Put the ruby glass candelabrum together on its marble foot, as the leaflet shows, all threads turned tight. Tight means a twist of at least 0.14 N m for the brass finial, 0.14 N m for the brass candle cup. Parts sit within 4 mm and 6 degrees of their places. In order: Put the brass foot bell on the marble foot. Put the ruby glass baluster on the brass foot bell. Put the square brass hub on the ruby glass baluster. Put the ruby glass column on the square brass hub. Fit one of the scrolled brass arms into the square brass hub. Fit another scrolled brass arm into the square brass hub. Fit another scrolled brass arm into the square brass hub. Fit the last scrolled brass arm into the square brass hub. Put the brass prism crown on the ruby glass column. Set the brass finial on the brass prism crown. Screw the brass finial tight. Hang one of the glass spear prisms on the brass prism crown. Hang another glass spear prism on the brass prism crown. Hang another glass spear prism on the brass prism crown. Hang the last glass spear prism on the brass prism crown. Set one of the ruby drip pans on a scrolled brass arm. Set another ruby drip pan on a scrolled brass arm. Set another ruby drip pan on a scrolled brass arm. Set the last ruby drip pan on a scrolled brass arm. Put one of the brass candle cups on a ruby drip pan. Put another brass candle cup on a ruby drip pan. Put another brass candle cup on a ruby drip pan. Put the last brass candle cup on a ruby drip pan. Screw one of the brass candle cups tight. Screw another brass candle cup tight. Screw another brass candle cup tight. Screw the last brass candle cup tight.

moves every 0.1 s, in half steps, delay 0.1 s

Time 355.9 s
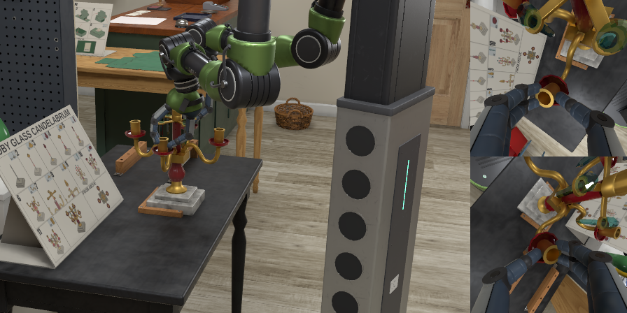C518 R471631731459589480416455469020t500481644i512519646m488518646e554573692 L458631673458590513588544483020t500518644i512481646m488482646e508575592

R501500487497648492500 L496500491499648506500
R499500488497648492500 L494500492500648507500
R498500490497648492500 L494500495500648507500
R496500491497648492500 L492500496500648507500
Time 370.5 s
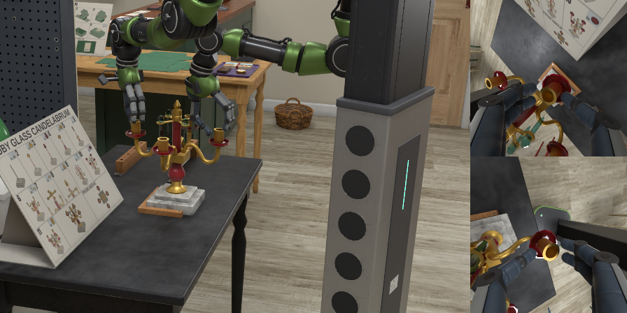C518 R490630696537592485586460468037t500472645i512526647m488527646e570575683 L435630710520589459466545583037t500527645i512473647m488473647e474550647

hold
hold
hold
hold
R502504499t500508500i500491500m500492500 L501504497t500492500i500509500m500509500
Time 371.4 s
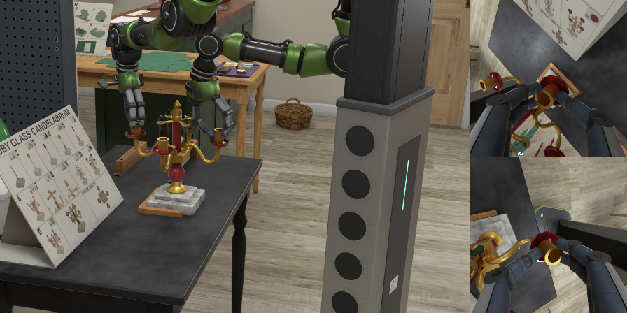C518 R491631695536592485586461468022t500481646i512520648m488521647e571575682 L435631710519590460466545583022t500520646i512481647m488481647e474549647

Rt500506496i500494496m500495497 Lt500491496i500508497m500508497
Lm500508497
R502500499500504500500t500508498i500492498m500492498 L502500496500504500500t500491497
R503498501499526498500 L503498498502526499500m500508497
R504498502499556498500 L506498498502556499500
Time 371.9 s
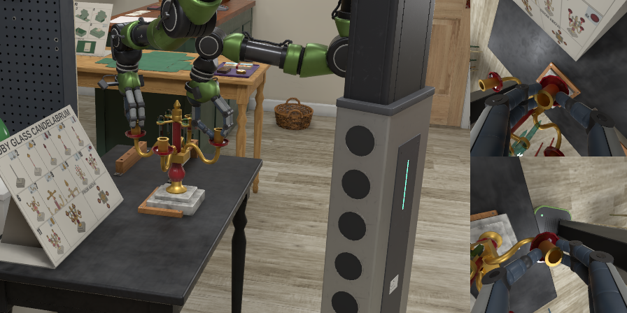C518 R491631695536592485586461467021t500482644i512519646m488520646e571575682 L435632710519590460467544583020t500519644i512482646m488481646e474549647

R505498504497592499500 L509498499503592501500
R508500504496620501500 L510498498504620499500
R511500505496636501500 L512498496504638499500
R509500503496642501500 L513498494503644498500
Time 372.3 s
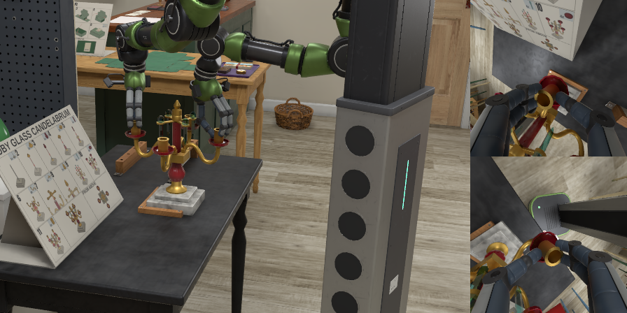C518 R491631696524591467558459430020t500482644i512519646m488520646e574575682 L435631710497590457513543589020t500519644i512482646m488482646e478553645

R510500500496644501500 L511498492503646498500
R509500499496644501500 L509498492503646498500
R509500496496646501500 L508500490505648497500
R509500496494646499500 L505500489503648498500
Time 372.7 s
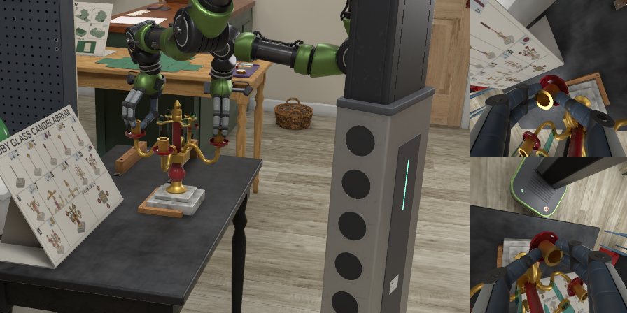C518 R492631696490590458489457410020t500482644i512518646m488520646e580575680 L436631709467591475575541551020t500519644i512482646m488481646e483559638

R508500494494644499500 L502500489503646498500
R507500493494644499500 L501500487504646499500
R506500491494644499500 L499498488504646499500
R503500491494646499500 L496500488504646499500
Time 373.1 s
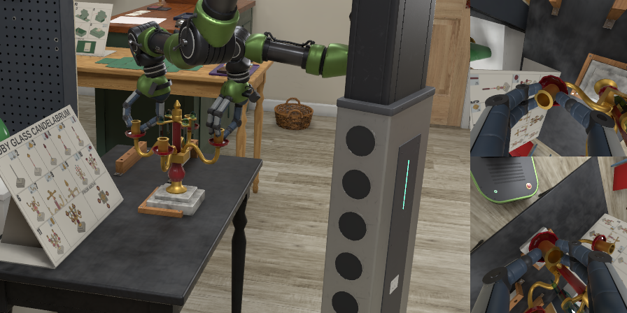C518 R493631695461589476427455449020t500481644i512518646m488520646e586574679 L436631709461592510589540479020t500518644i512482646m488481646e485563631

R500498490496646501500 L493500490503646501500
R499498488496646501500 L493500493503646501500
R496500488494644502500 L491498494503648501500
R495500489494644502500 L492498496504648499500
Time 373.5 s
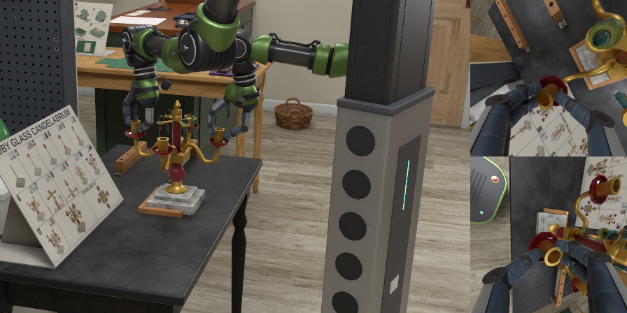C518 R493631695456589511413454520020t500481645i512518646m488520646e588574680 L436631708482591537545541421020t500519644i512482646m488481646e484564629

R493500490494644502500 L491498497504648499500
R492500491494646502500 L492498498504646499500
R490498492492646503500 L491498501503646501500
R489498495493646505500 L492498503503646501500
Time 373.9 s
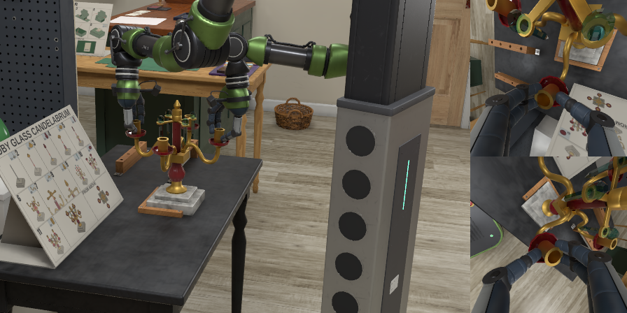C518 R493631694477589538457455578020t500481645i512518646m488520646e583574682 L435631708518590540472544415020t500518644i512482646m488481646e479561632

R491498497495646503500 L493498505506648501500
R492500498494644502500 L496498505506648501500
R493500500494644502500 L497498507506646501500
R492498503494644502500 L500498507506646501500
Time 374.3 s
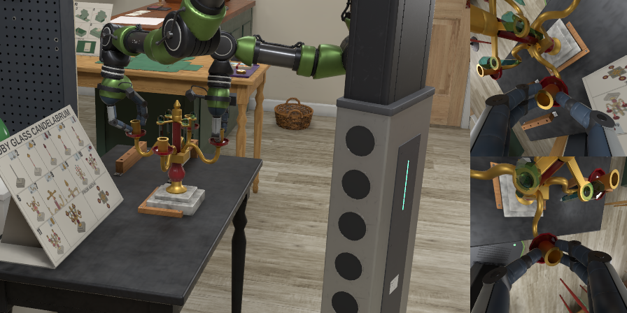C518 R492631694511591541529458586020t500481644i512518646m488520646e576575682 L434631709543589516418545465020t500518644i512482646m488482646e474556638

R493498505497646502500 L503498508504646499500
R495498506497642502500 L503498508504644499500
R498498504497626502500 L505498507504626499500
R499498503497602502500 L505498504504604499500
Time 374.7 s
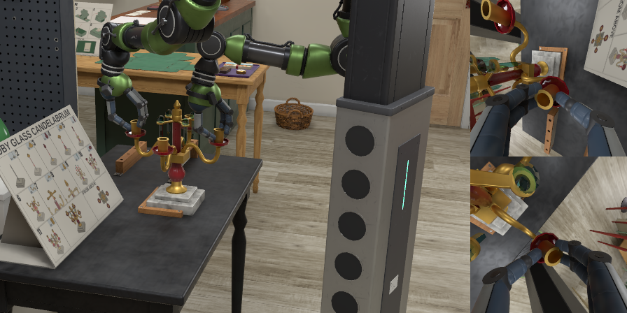C518 R491631695536591518583460538020t500481644i512518646m488520646e571575682 L434631709542589481420546538020t500519644i512482646m488482646e472550645

R501498502498566501500 L504498502504566499500
L502498499503534501500
hold
hold
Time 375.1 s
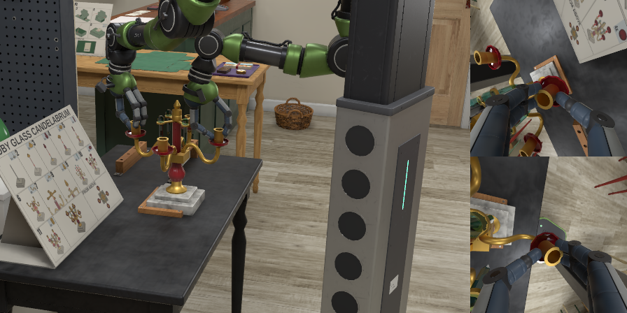C518 R491631695539592503592461505020t500481645i512518646m488519646e571575682 L434632710532589468439545565020t500518644i512482646m488481646e473550646

Li500508497m500508498
hold
hold
hold
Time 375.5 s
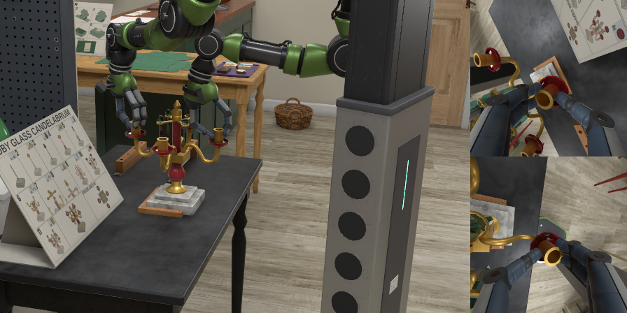C518 R491631695539592503592461505020t500481645i512518646m488519646e571575682 L434632710532589468439545566020t500518644i512482646m488481646e473550646

R503500498
R504500499
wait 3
R502498499500502500500t500506498i500496499m500494498 L503496498500502500500t500494498i500506498m500506498
R502498499502498499500t500502499i500499499m500498499 L503496498500498500500t500498499i500502499m500502499
R502494496502476499500t500499500i500501500m500501500 L501492497500474500500t500501500i500499500m500499500
R503490493502444499500t500498500i500502500m500502500 L498488494497444499500t500502500i500498500m500498500
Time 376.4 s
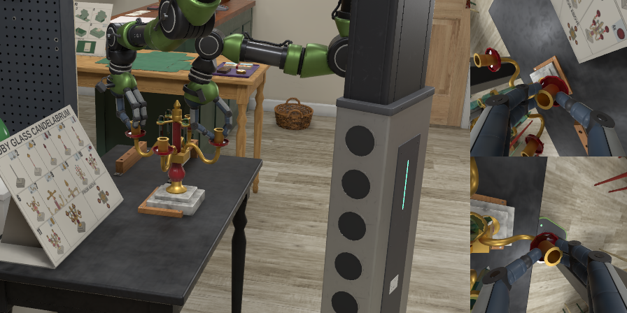C518 R491631695539592503592461505021t500480645i512518646m488520646e571575682 L435631710532589469439545565021t500519644i512481646m488481646e473550646

R505490489503406498500t500497500i500503500m500504500 L496490491497406499500t500503500i500497500m500497500
R506492488504378499500t500496500i500505500m500505500 L498492490496380501500t500504500i500496500m500496500
R506496488504362499500t500494500i500506500m500505500 L500496486496362501500t500506501i500494500m500494500
R508498490504356499500i500505500 L501498487496356501500
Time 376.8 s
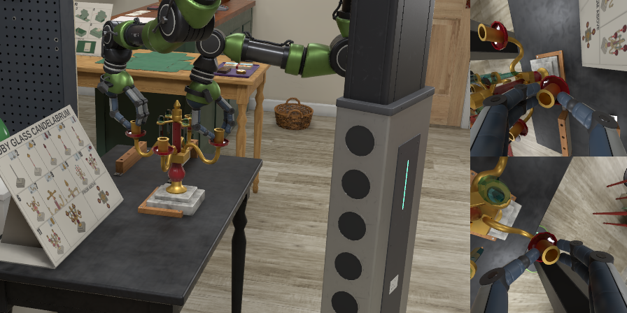C518 R492630694533591525576459550029t500476645i512522646m488524646e574575682 L434630709544589487415546525028t500523645i512478646m488477647e473553641

R510500493504356499500 L502498489496354501500m500497500
R509500496504356499500i500502500 L503498491496354501500
R510500498503356498500 L506498491494354502500t500501500
R509500499503354498500 L509500492494354502500
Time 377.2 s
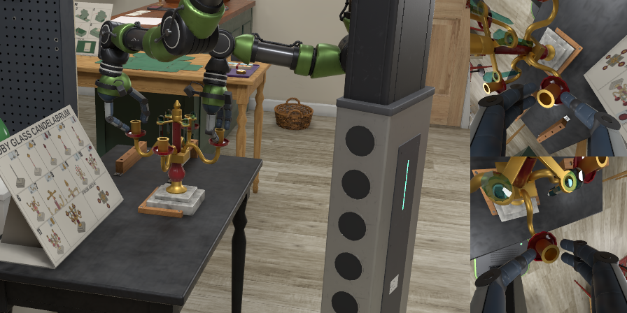C518 R492630694503590543516457589037t500472645i512526646m488526646e580575682 L435630708540589522424545453036t500527646i512474646m488473647e477559634

R510500500503354498500 L510500493494356502500
R511500502504354499500 L510500493496356501500
R509500503504354499500 L509498496496356501500
R508500504504354499500 L510498498496354501500
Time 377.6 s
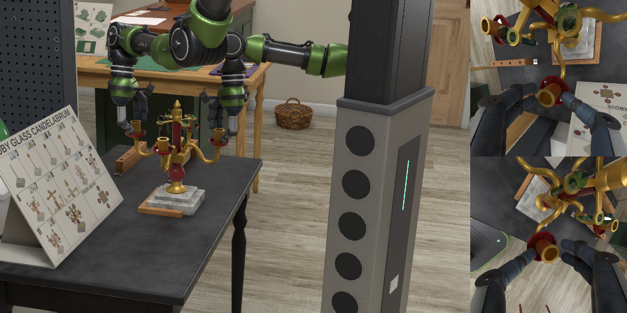C518 R493630695470589534445455570037t500472645i512526646m488526646e587574681 L435630708511590542484543411037t500527646i512474646m488473647e482563629

R505498507506354498500 L510498500496354501500
R505498507506356498500 L511498502496354501500
R503498508506356498500 L507498503496354501500
R500500507506354498500 L508500504496354498500
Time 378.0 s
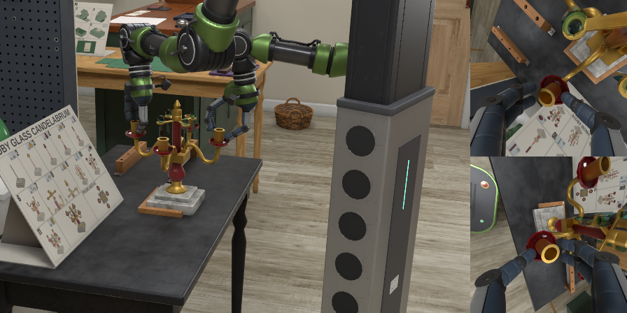C518 R493630695454589503411454506037t500472645i512527646m488526646e588574679 L436630708477591534555541427037t500527645i512474646m488473647e485564629

R497500507506354498500 L506500505497354499500
R496500505506354498500 L505498507497354499500
R496498505506354498500 L503498505496354501500
R495498503507358500500 L500498507496356501500
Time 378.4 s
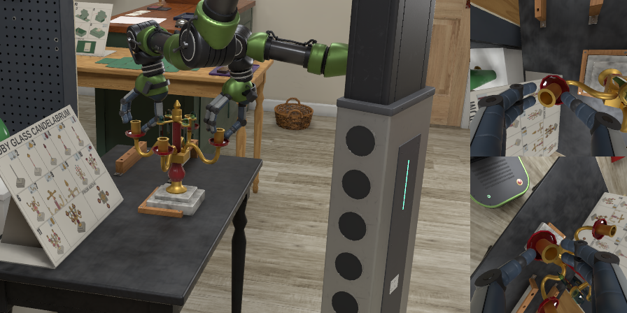C518 R493630696466589470437455437037t500472645i512527646m488526646e583574679 L436630709460592504591540491037t500527645i512474646m488473647e484562634

R495498503507374500500 L501498504497374499500
R496500501506396501500 L501498504497396499500
R497498499504434499500 L501498502500434500500
R501498497502466499500 L502498499
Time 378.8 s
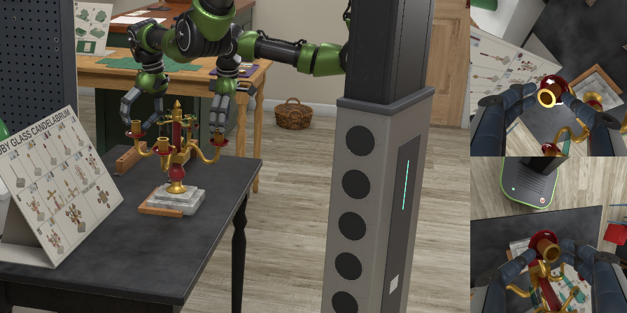C518 R492630696493590458492457410037t500472645i512527646m488526646e578575680 L436630710468591475576541551037t500527645i512474646m488473647e482557640

hold
hold
hold
hold
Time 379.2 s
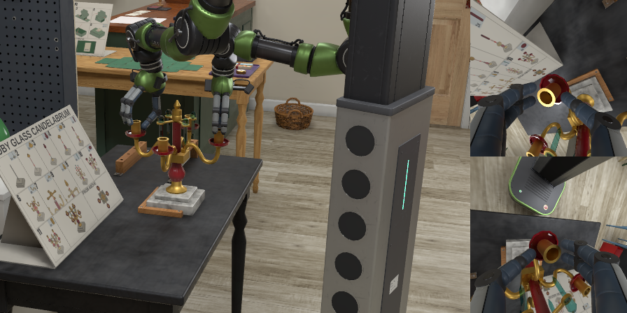C518 R492630696497591458500458409037t500472645i512527646m488526646e577575681 L436630710470591472571541557037t500527645i512474646m488473647e482557640

hold
hold
R501500497
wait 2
R499504496t500507500i500492500m500492500 L502504499t500492500i500508500m500509500
R498510497t500511500i500488500m500488500 L502508499t500488500i500512500m500512500
L502508499m500512500
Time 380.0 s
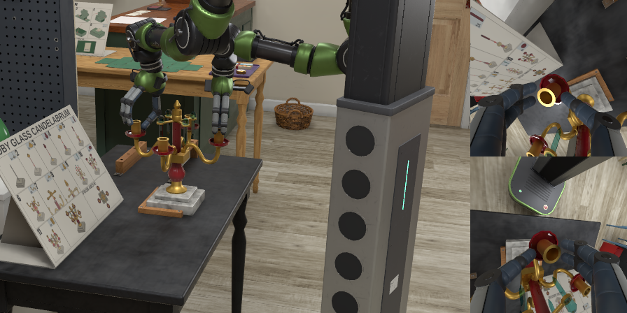C518 R492630696497591458500458409031t500475645i512524647m488523646e577575681 L436630710470591472571541557031t500524646i512477647m488477647e482557640

Rt500501500i500499500m500499500 Lt500497499i500502499m500503499
R501502497t500502499i500497498m500499499 Lt500495497i500504498m500504498
Rt500506498i500494497m500496498 Lt500491495i500507496m500507496
Rt500508497i500492497m500494498 Li500508497m500507497
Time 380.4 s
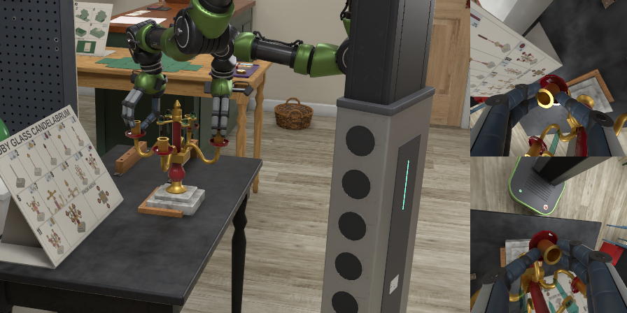C518 R492631696497591458500458409023t500480645i512520647m488518646e577575681 L436631710470591472571541557021t500519645i512480646m488481647e481557640

R501500497500504500500 L501500497500504500500t500491497i500509497m500508497
R503500498498526501500t500509497i500490497m500493498 L502500496500526500500i500508498
R505500497498556501500 L503498493502556499500
R508500494498592501500t500508498 L505498489503592501500m500507498
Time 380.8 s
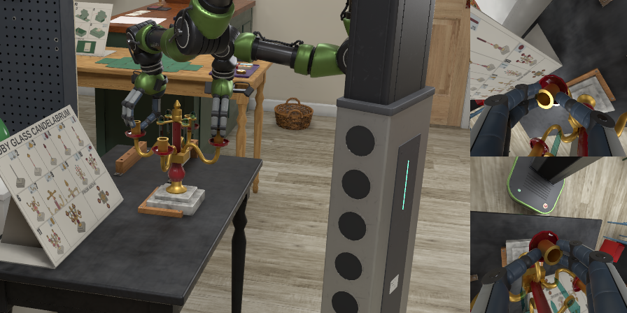C518 R492632696491590458489457410020t500481644i512519646m488517646e578575680 L436631710467591476578541548020t500518644i512481646m488482646e482558639

R510498493496620501500 L504498488504620499500
R510498493496636501500 L503498486504636499500
R509500492496644501500 L501500487504644499500
R506500491494646499500 L498500487504646499500
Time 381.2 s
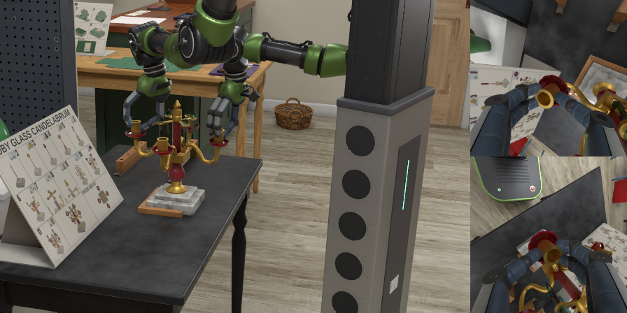C518 R493631695465589473434455440020t500481645i512519646m488517646e584574679 L437631709461592506591540486020t500519644i512481646m488482646e485563633

R505500489493646500500 L495500489503646501500
R503500491494646502500 L495500489503646501500
R500500490496646501500 L493498493503646501500
R498500490496646501500 L493500493502646499500
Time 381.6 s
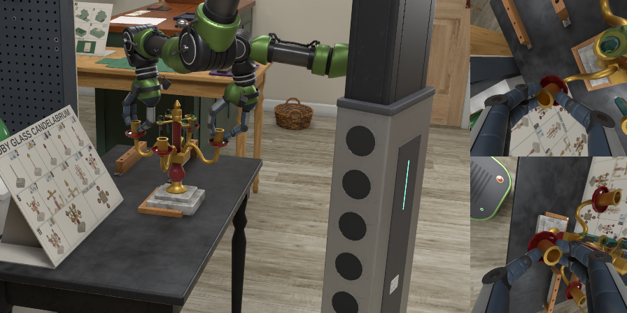C518 R493631694454589506412454510020t500481645i512519646m488517646e588574680 L436631708479591536551541425020t500519644i512481646m488482646e484564629

R496500491494646502500 L492500496503646501500
R493500490494646502500 L492500498504646499500
R490500492492646503500 L492498498504646499500
R488498494492646503500 L493498500504646499500
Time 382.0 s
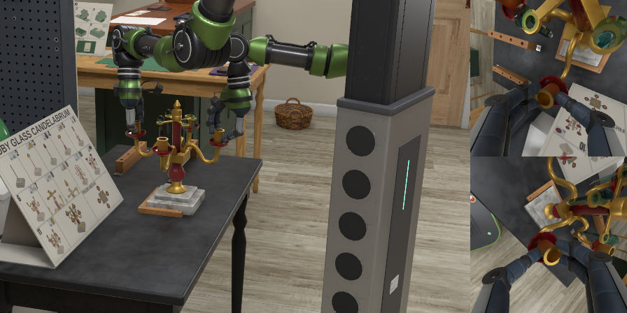C518 R493632694473589536448455573020t500481645i512518646m488517646e585574682 L435631708514590541479543412020t500518644i512481646m488482646e481562631

R488498496495646503500 L494498502503646501500
R486498497495646503500 L495500503503646501500
R487500499495646503500 L497500507504646499500
R488500501495646503500 L497500507506646501500
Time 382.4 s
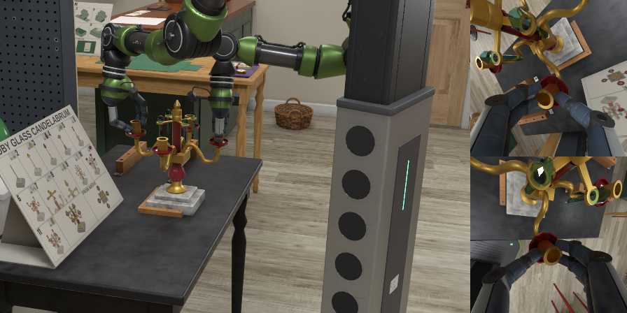C518 R492631694507590542520457588020t500481645i512518646m488517646e578575682 L434631708541589519422545457020t500518644i512481646m488482646e475557637

R489500505495646503500 L501498509507646500500
R490498507497646502500 L503498508506646501500
R493498507497642502500 L506498508504642499500
R495498506497626502500 L507498507504626499500
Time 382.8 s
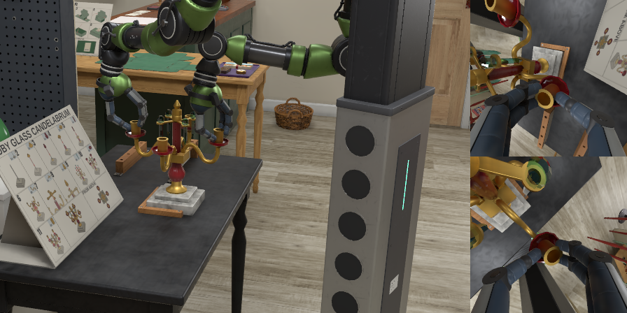C518 R491631694535591522579459546020t500481645i512519646m488517646e572575682 L434631709543589484416546530020t500518644i512481646m488482646e473551643

R496500505497602502500 L506498505504602499500
R498500504498566501500 L504498502504566499500t500492498i500509497
hold
hold
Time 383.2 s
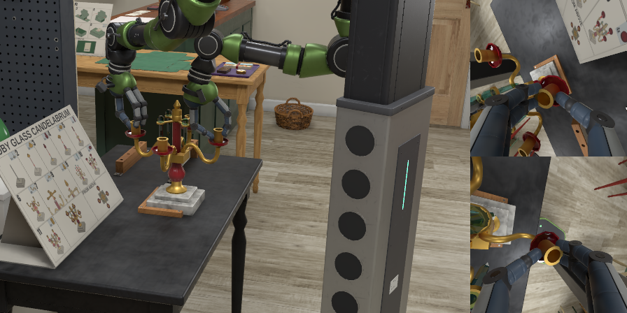C518 R491631695540592503592460506020t500481644i512519646m488518646e570575683 L435631710532589469439545565020t500519645i512481646m488482646e473550646

hold
hold
R502500499501502502500t500506498i500493498m500494498 L502498499500502500500t500494498i500507498m500505498
R502498499501498502500t500502499i500498499m500498499 L502498499500498500500t500498499i500502499m500502499
R502494496503474501500t500499500i500501500m500501500 L501492497498476501500t500501500i500499500m500499500
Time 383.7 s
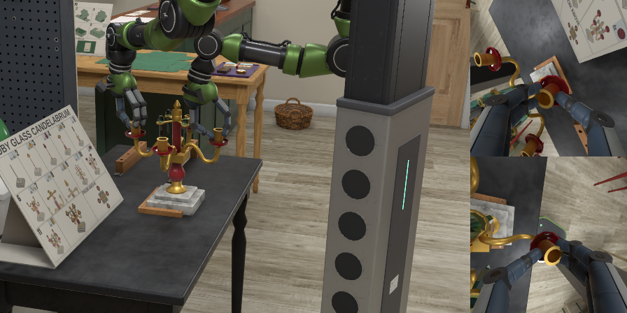C518 R491631695539592502592461504020t500481644i512519646m488518646e571575682 L434631710532589468440545566020t500519645i512481646m488482646e473550646

R503490493503442498500t500498500i500502500m500502500 L498488494497444499500t500502500i500498500m500498500
R503492491503406498500t500497500i500503500m500503500 L498488490497406499500t500503500i500497500m500497500
R505494489503378498500t500496500i500504500m500505500 L496492488497378499500t500504500i500496500m500496500
R506496488504362499500t500494500i500505500m500508500 L500496486496362501500t500507500i500495500m500494500
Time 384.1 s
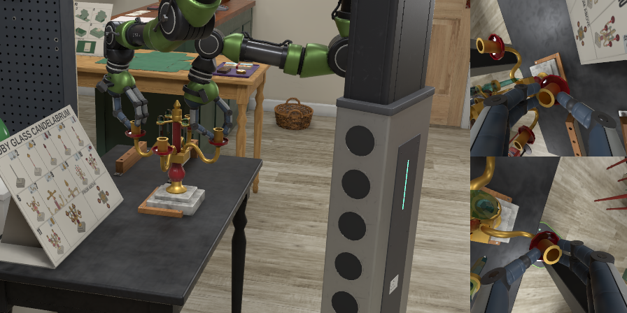C518 R491630694537591517585460535026t500479645i512522646m488520647e572575682 L434630710541589480421545541026t500522645i512479646m488479646e473552643

R509498489504356499500t500495501 L501498487496356501500t500505500
R511500492504356499500m500504500 L502498489494354502500t500503501i500497500
R511500495504356499500m500501500 L503500491494354502500
R510500498504356499500t500499500 L507500493494354502500
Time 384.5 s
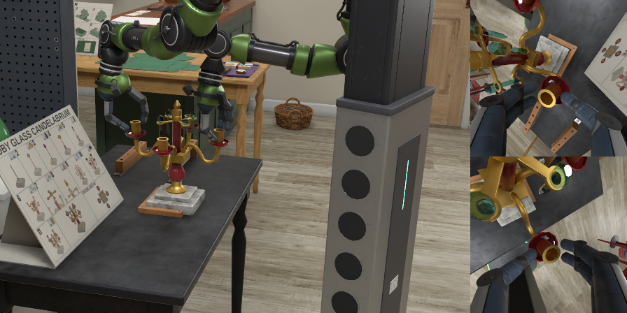C518 R492630694512590541533457584036t500473645i512526647m488527647e578575682 L434630708543589514416545470036t500527645i512474647m488474646e476558636

R509500499504354499500 L509500492496354501500
R510500500503354498500 L510498493496356501500
R508500502503354498500 L510498493496356501500
R509500503505354497500 L509498496496356501500
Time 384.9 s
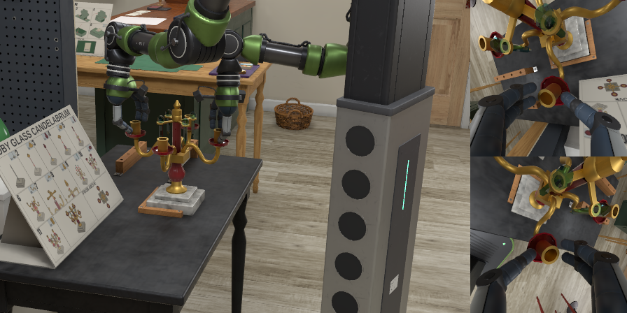C518 R492630694477589539461455580037t500472645i512527647m488527647e585574682 L435630708519590539466544417036t500527646i512474647m488474647e481563630

R508500504506354498500 L510500498496354501500
R506498505506354498500 L510500500494354499500
R503498508504356499500 L509498503494354499500
R503498508506356498500 L508498504496354501500
